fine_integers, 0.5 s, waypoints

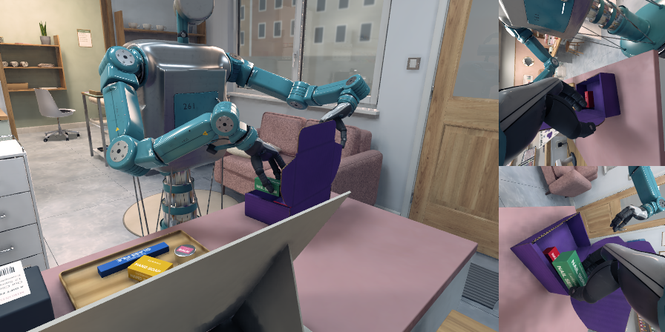R 556 -100 918, 48 -2 -87, 2 100 0, 27, tips 15 25 124, 22 66 126, 4 67 125. L 570 194 978, 44 -36 -82, 68 73 4, 36, tips 15 -21 124, 21 -73 125, 4 -73 125. Base. Camera 1012 -741 1223, -62 72 -31, 76 65 2
55632,-9998,91804,284,26358,-141,2656,1470,2476,12439,2156,6611,12560,407,6653,12490,56978,19357,97779,9475,23699,-2456,3624,1486,-2148,12403,2108,-7258,12541,407,-7285,12520,0,0,0

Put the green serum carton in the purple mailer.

56296,178,88117,-1,26344,-13,1182,1699,4621,11858,2022,5223,12161,423,6028,12284,56977,19378,97766,9471,23692,-2464,3646,1506,-2207,12394,2111,-7323,12541,405,-7292,12521,-3,-2,-1
